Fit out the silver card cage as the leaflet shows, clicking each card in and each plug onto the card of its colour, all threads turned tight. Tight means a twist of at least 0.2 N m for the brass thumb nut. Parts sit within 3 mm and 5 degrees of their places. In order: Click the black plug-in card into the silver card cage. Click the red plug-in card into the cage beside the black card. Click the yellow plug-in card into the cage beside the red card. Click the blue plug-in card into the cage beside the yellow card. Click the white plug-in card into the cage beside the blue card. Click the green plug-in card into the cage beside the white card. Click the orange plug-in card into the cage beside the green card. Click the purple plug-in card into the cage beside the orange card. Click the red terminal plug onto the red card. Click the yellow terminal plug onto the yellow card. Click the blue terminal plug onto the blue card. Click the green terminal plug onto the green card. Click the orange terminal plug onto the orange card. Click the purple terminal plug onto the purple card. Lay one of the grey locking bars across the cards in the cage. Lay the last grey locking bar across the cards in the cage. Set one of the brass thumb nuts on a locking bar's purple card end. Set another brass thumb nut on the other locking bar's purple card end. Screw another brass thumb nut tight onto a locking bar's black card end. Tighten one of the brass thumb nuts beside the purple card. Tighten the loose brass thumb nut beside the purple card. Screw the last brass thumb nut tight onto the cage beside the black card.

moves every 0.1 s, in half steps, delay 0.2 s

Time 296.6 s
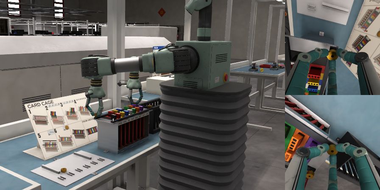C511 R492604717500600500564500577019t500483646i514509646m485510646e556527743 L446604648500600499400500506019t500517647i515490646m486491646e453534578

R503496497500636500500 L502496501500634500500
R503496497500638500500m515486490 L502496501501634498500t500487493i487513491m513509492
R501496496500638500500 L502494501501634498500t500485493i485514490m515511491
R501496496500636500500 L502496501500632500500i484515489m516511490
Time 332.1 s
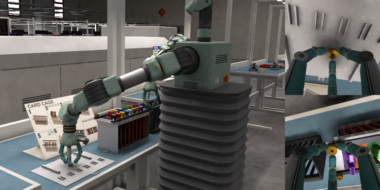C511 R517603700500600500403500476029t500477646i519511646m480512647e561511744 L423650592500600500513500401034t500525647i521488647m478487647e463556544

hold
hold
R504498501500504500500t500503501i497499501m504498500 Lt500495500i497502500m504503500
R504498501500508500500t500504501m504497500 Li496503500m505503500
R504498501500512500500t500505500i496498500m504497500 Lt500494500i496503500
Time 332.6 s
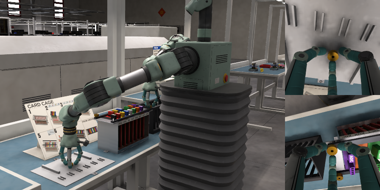C511 R517603700500600500403500476029t500477646i519511646m480512647e561511744 L423651592500600500513500401034t500525647i521488647m478487647e463557544

R502498501500524500500t500506500i495497500m500499500 Lt500494500i496503500m505503500
R502498501500560500500t500501500i495497500 Lt500494500i495502500m505503500
R502498501500598500500t500503498i496498498m505497498 Lt500499500i495502500m501501500
R502500501499622502500t500509495i490495494m513493494 Lt500494497i493504496m508505496
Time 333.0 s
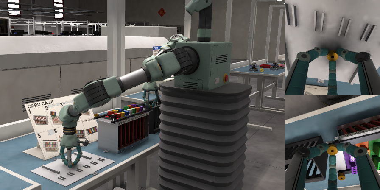C511 R517603700500600500401500488022t500481648i516509647m482511647e561512744 L423651592500600500513500401023t500518647i517490647m483490647e463557544

R502500501499630502500t500513494i486493492m516491492 Lt500489494i486508492m515509491
R502498501500632500500i485494492m515491492 L502494501t500483491i482511488m521512487
R504498501500632500500t500513494i483494491m516489491 L504484501t500485492
R504498501500634500500t500514493i481493490m517487490 L502462501
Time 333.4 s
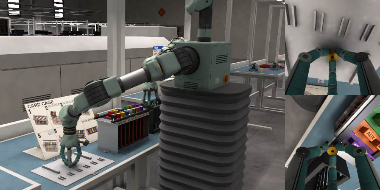C511 R517603700500600500426500568019t500483646i516507646m485511646e563518746 L423651592500600500513500401019t500517646i515492646m484491647e463557544

R504498501499634502500t500515493i480493489m518487489 L504440501i482509490
R504498501500632500500 L511420512502502501500
R504498501500632500500i480494489m517486489 L519410522500504500500
R504498501500632500500 L529404537500506500500
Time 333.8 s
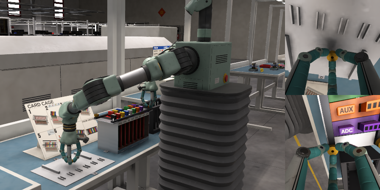C511 R517604700500600500502500600019t500483646i516507646m485510646e565525748 L424642592500600500513500401019t500516646i515492646m484490647e463552541

R504498501500632500500 L536400548500508500500
R504498499500632500500 L541398555500508500500
R504498499500632500500i479495489 L540396557501508498500
R504498499500632500500 L541398555501508498500e483456522
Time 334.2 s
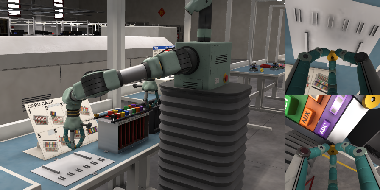C511 R517604700500600500569500573019t500483646i515507646m485510646e567531748 L428626599500600500509500400019t500516646i515492646m484490647e462544540

R504498499500632500500 L542400556501508498500e481452530
R505498497500632500500 L551408556500508500500e482460532
R505498497500632500500 L557418556500508500500
R505498497500632500500 L567436556500508500500
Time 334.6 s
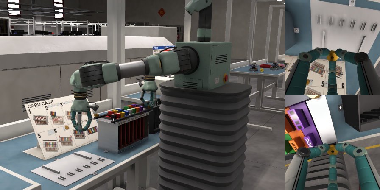C511 R517604700500600500599500486019t500483646i515507646m485510646e568538748 L437606610500600501503501400019t500516646i515492646m484490647e459536543

R505498497500632500500 L575450557500508500500
R503498497500632500500 L588468558500510500500t500486493i482508490m519513488
R503498497500632500500i479496489m517486489 L596480556501510498500
R503498497500632500500 L603490556501508498500
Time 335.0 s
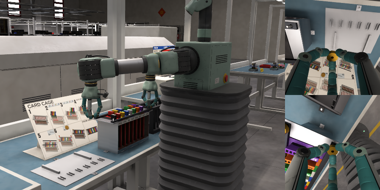C511 R517604701500600500564500423019t500483646i515507646m484510646e570546747 L448597619500600500499500400019t500516646i515492646m484490647e456533550

R501498496500632500500 L601498554501508498500
R501498496500632500500 L580514541
R501498498500632500500 L551528527500504500500
R501498498500632500500i482492490m520489489e500552479 L524526511
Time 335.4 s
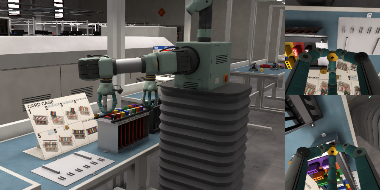C511 R517604700500600500484500401019t500483646i514510646m483508646e570554745 L466596630500600500493500400019t500516646i515491646m484491647e454535561

R499498498500632500500t500511495i485492492m518492491
R499498498500632500500t500512494i485490491m520492490
R500498500500624500500t500514493i483489489m521491488
R500498500500586500500m521492489
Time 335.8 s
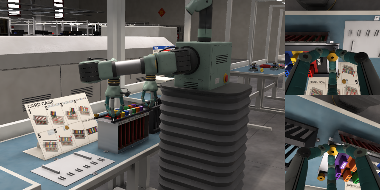C511 R517604700500600500410500455019t500483646i513510646m483507646e571563742 L470600632500600500492500400019t500516646i515491646m484491647e454538563

Ri482490489
Rt500510495i487493493m515495493
Rt500511495i485492492m517494492
Rt500513494i483491491m519493491
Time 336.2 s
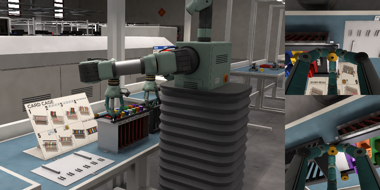C511 R517604700500600500400500492019t500483646i514510646m483508646e571566740 L470600632500600500492500400019t500516646i515491646m484491647e454538563

Rt500514493i481490489m520491489
Rm520492489
L501498498
Ri481489489
L501500498
hold
Rm521493490
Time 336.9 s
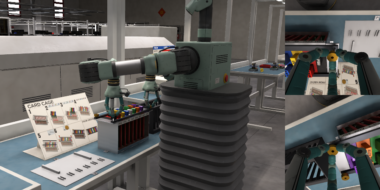C511 R517604700500600500400500492019t500483646i515510646m484508646e571566740 L470600632500600500492500400019t500516646i515491646m484491647e454538563

hold
Lm520512487
L503498497
L505500491501500498500
Rm521494489 L505500489
L504500493
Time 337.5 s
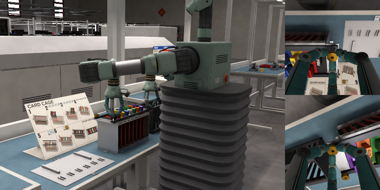C511 R517604700500600500400500492019t500483646i515509646m484508646e570566740 L470600632500600500492500400019t500516646i515491646m484491647e454538562

L503500497
L502504501
L502508501
Ri481489489m521494489 L502510499
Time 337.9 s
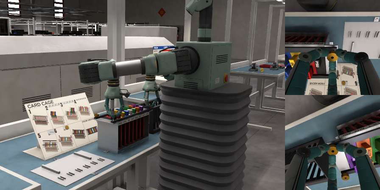C511 R517604700500600500400500492019t500483646i515509646m484509646e571566740 L470601630501600501492501400019t500516646i515491646m484491647e454538561

L502510499500502500500
L502510499500508500500
L501510498500534500500t499487494i482508490m520512488
L501510498500572500500e496482505
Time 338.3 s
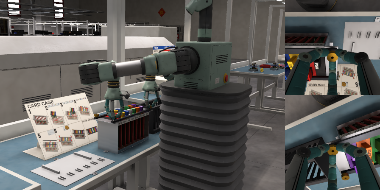C511 R517604700500600500400500492019t500483646i515509646m485509646e571566740 L470603631501600501491501400019t500516646i515492646m484491646e455539561

Rt500509495i486492492m515497493 L499510498498580499500
Rt500510495i486491492m516497493 L501504498498554499500
Rt500512494i483490490m518496491
Rt500514494i481490489m519494491
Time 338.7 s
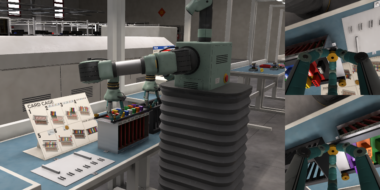C511 R517604700500600500400500492019t500483646i516508646m485510646e570566740 L470604630502600499452500412019t500516646i514491646m483491646e454536562

Rt500515493i479490488m519493490
Ri479491488m519492490
Rt500507497i489495495m510496496 L502498499500506500500t499487494i484510491m522510488
R501498498502496501500t500499500i500499500m501500500e497490503 L502498499500516500500
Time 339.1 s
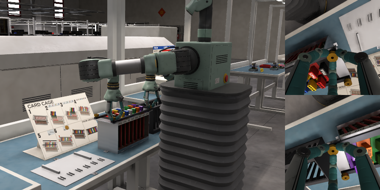C511 R517604700500600500400500492019t500483646i516508646m486510646e571566740 L470604630501600499451500413019t500516646i514491646m483491646e454536562

R501494498502470501500t500498500i501501500m499501500e496468513 L501498498500546500500
R502486499500424500500t500498500i502501500m498502500 L501498498500584500500
R502484499500386500500t500497500i503502500m498502500 L501498498501616498500
R502488499500368500500e495436524 L501498498501628498500
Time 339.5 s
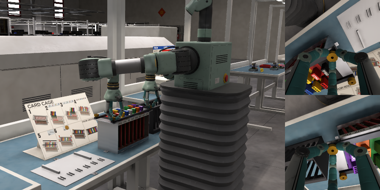C511 R517603700500600500404500473024t500480647i518509647m483511647e570561742 L470604630501600499429500429019t500516646i515491646m484490646e454534563

R502494499500366500500m498501500 L500498500500632500500
R502496499500366500500i501501500m498500500 L500498500500634500500
R502496499500366500500i500501500e498470508 L500498500500634500500e497464518
R502496499500366500500t500499500e497458510 L500498500500634500500t499487494i483509490m521512488
